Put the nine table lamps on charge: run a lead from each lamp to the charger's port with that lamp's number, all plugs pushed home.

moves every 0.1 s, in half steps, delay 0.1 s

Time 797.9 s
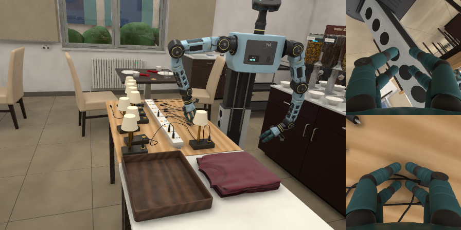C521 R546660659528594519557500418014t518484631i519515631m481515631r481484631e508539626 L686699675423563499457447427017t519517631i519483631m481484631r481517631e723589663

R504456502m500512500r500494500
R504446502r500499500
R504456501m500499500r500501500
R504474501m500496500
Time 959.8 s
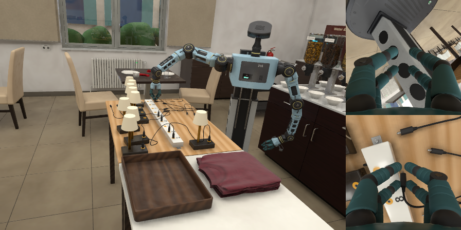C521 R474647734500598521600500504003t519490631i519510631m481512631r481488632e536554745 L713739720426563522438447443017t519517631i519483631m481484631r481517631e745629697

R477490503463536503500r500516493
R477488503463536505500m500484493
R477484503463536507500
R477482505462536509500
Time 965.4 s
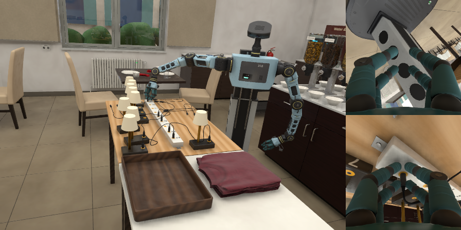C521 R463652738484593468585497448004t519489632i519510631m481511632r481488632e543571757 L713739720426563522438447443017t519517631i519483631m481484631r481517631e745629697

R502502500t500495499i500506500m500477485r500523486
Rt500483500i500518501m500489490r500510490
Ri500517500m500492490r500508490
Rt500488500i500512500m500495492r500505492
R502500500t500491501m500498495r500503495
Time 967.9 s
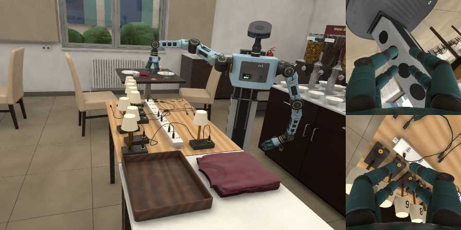C521 R466598744495599491587500451023t518480631i519519631m481519631r481481631e545543752 L713739720426563522438447443017t519517631i519483631m481484631r481517631e745629697

hold
hold
hold
B499499499
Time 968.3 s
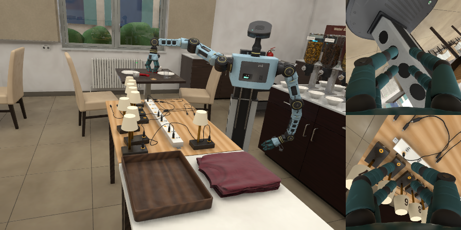C521 R465596744496600492588500452025t518479631i519520631m481521631r481479631e544543751 L713739720426563522438447443017t519517631i519483631m481484631r481517631e745629697

B494493492
B484482478
B474470464
B468463456
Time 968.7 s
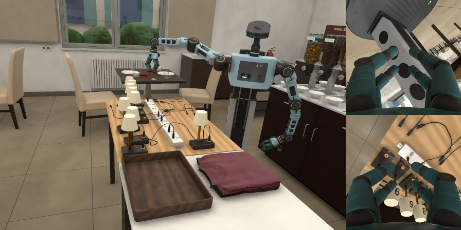C521 R464595756495600493586500448025t518479631i519520631m481521631r481479631e542543757 L709739722426563525436447445017t519517631i519483631m481484631r481517631e741629698

B467462455
B470467460
B479477472
B490489487
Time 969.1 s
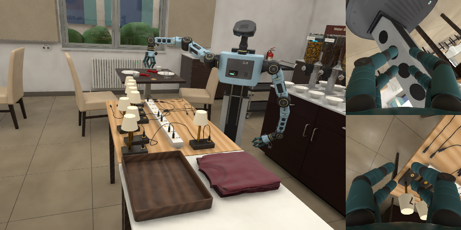C521 R455597798495600492578499438025t518479631i519520631m481521631r481479631e535543788 L695739732431564533429447454017t519517631i519483631m481484631r481517631e725629703

hold
hold
hold
hold
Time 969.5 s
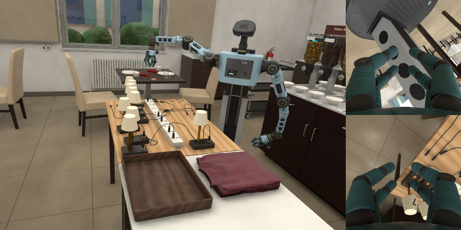C521 R456595800494600493578500437025t518479631i519520631m481521631r481479631e534543793 L695739732431563535429447454017t519517631i519483631m481484631r481517631e722629705

hold
hold
hold
hold
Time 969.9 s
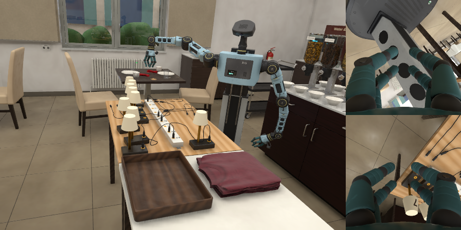C521 R455596801495600492578499437025t518479631i519520631m481521631r481479631e534543793 L695739733431563534429447455017t519517631i519483631m481484631r481517631e722629705

hold
hold
hold
hold
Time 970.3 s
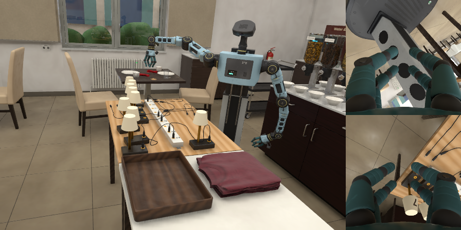C521 R455596801495600492578499437025t518479631i519520631m481521631r481479631e534543793 L695739733431563535429447455017t519517631i519483631m481484631r481517631e722629705

hold
R511506493506494497500
R519514490513486492500
R524526483520476486500
R527534477524470485500
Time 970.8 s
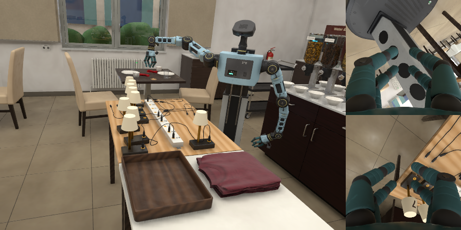C521 R457597800497600496580500440025t518479631i519520631m481521631r481479631e535542793 L695739733431563535429447455017t519517631i519483631m481484631r481517631e722629705

R524542473526464483500
R522544471528460485500
R518546468528458487500
R516546468528458489500
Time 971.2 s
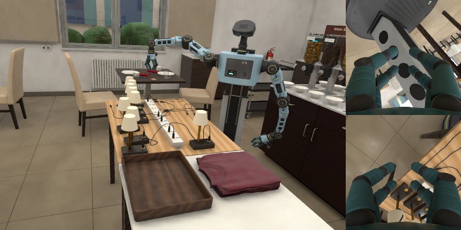C521 R461604796505599511590500457025t518479631i519520631m481521631r481479631e534540791 L695739733431563535429447455017t519517631i519483631m481484631r481517631e722629705

R516546468528456489500
R514544470527456491500
R514544470527454493500
R512542469527454497500e494484481
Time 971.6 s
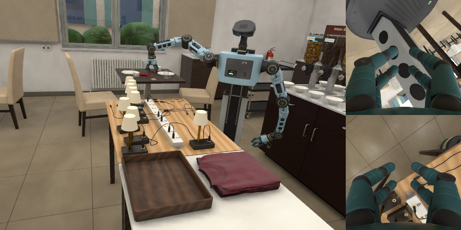C521 R463612792506596527598500480025t518479631i519521631m481521631r481479631e532539789 L695739733431563535429447455017t519517631i519483631m481484631r481517631e722629705

R512542471526454499500
R514540472526454501500
R514540472524454501500
R514538472524454503500
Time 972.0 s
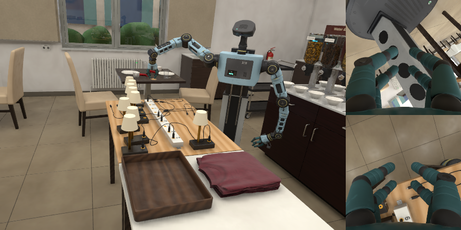C521 R464618788498591542600500505025t518479631i519521631m481521631r481479631e532537786 L695739733431563535429447455017t519517631i519483631m481484631r481517631e722629705

R514538472522454505500
R514538472521452507500
R516536472521452507500
R516536472521452509500
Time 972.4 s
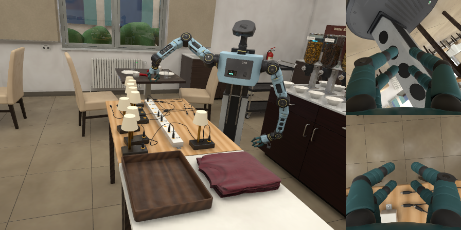C521 R466624784484585551595500530026t518479631i519521631m481521631r481479631e531535784 L695739733431563535429447455017t519517631i519483631m481484631r481517631e722629705

R516536472519452509500
R518536472519452511500
R518536472517452512500
R520534472517452512500
